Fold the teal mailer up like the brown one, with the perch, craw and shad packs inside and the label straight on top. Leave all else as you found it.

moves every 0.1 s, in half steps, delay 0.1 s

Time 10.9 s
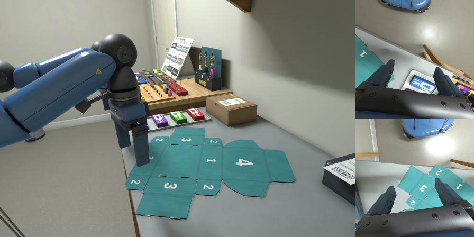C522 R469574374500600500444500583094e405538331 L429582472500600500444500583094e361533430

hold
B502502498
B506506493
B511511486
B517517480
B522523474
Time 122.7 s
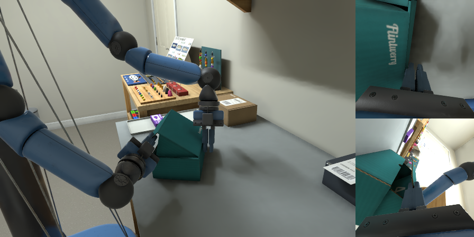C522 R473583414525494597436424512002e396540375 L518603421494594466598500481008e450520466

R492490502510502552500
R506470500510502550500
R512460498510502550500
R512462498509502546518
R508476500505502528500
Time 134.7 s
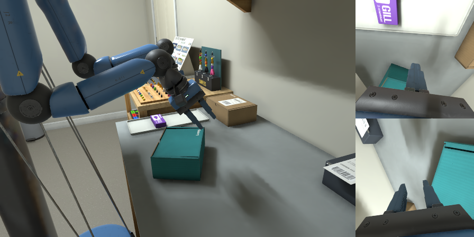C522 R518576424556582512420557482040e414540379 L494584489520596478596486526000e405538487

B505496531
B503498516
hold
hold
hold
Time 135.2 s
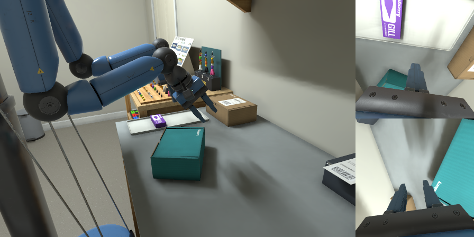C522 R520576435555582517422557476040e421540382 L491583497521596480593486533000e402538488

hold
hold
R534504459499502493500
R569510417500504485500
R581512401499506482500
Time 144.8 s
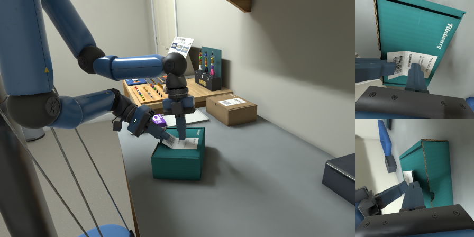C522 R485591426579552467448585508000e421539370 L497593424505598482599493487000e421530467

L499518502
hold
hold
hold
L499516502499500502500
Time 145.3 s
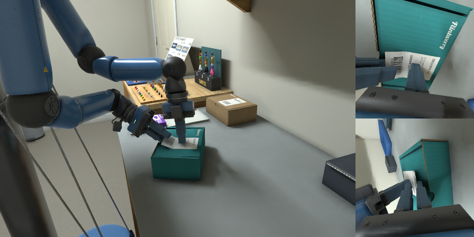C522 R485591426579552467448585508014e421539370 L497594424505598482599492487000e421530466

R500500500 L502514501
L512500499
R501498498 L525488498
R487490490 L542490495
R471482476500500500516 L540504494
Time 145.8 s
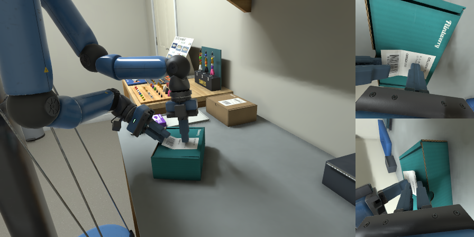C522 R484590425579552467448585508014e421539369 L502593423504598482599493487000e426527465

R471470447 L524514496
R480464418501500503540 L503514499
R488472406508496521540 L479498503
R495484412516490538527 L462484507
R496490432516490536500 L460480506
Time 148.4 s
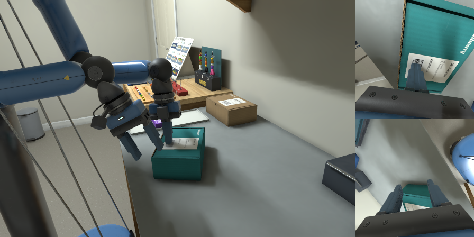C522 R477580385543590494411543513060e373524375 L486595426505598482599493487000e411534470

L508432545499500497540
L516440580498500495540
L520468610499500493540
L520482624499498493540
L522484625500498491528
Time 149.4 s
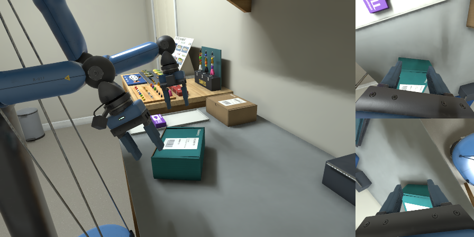C522 R477580385543590494411543513060e373524375 L495580472514597479598483489060e407537483

hold
hold
R500500500
hold
hold
hold
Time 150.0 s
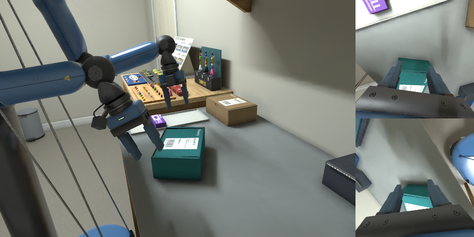C522 R477580385543590494411543513060e373524375 L495580471515597480598483489060e407537483

hold
hold
hold
hold
hold
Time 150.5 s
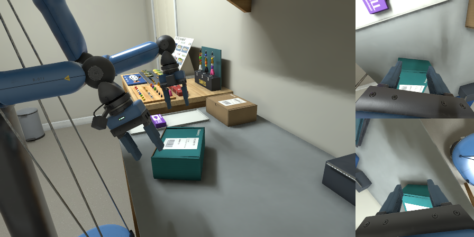C522 R477580385543590494411543513060e373524375 L495580471515597480598483489060e407537483

hold
hold
hold
hold
hold
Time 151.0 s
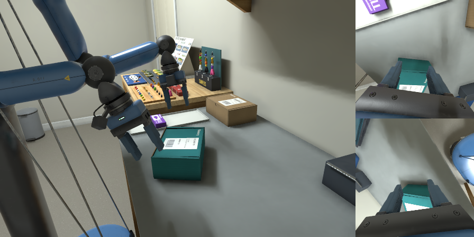C522 R477580385543590494411543513060e373524375 L495580471515597480598483489060e407537483

done
